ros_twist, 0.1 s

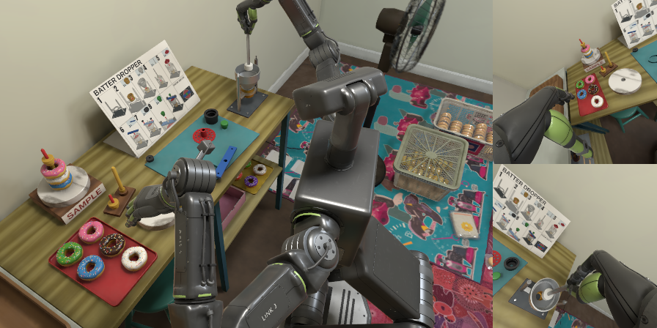R 443 -575 1136, 2 0 -100, 98 -22 2, 0, tips 15 36 124, 21 46 124, 4 53 126, -12 47 122, -28 49 110. L 373 253 1115, 0 0 -100, -100 0 0, 96, tips 15 12 123, 21 -106 124, 4 -106 125, -13 -107 122, -28 -104 102. Base. Camera 51 626 1791, 22 -64 -74, -95 -30 -1

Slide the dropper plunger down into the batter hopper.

right_twist: {linear: {x: -0.003, y: -0.001, z: -0.010}, angular: {x: 0.00, y: 0.00, z: 0.00}}
right_gripper: {position: 0.000}
right_thumb: {thumb_x: 0.000, thumb_y: 0.000, thumb_z: 0.000}
right_index: {index_x: 0.000, index_y: 0.000, index_z: 0.000}
right_middle: {middle_x: 0.000, middle_y: 0.000, middle_z: 0.000}
right_ring: {ring_x: 0.000, ring_y: 0.000, ring_z: 0.000}
right_little: {little_x: 0.000, little_y: 0.000, little_z: 0.000}
left_twist: {linear: {x: 0.000, y: 0.000, z: 0.000}, angular: {x: 0.00, y: 0.00, z: 0.00}}
left_gripper: {position: 0.096}
left_thumb: {thumb_x: 0.000, thumb_y: 0.000, thumb_z: 0.000}
left_index: {index_x: 0.000, index_y: 0.000, index_z: 0.000}
left_middle: {middle_x: 0.000, middle_y: 0.000, middle_z: 0.000}
left_ring: {ring_x: 0.000, ring_y: 0.000, ring_z: 0.000}
left_little: {little_x: 0.000, little_y: 0.000, little_z: 0.000}
cmd_vel: {linear: {x: 0.000, y: 0.000}, angular: {z: 0.00}}
